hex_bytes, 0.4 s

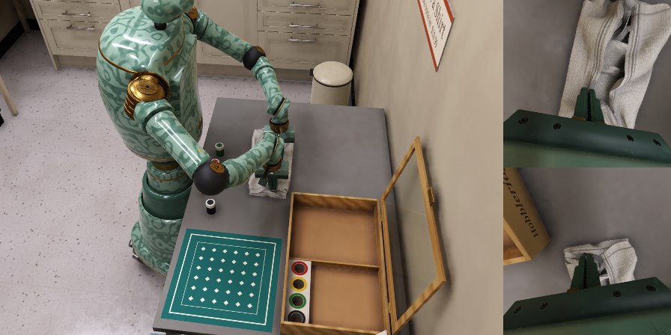R 61 1216 1079, 6 99 10, -99 5 12, 2. L 92 1224 1235, 4 98 -19, -99 6 11, 2. Base. Camera 1261, -1 72 69, 100 1 0

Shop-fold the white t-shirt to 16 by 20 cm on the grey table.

8B482780E800800800FC27F48917E1800800800FB2800800800
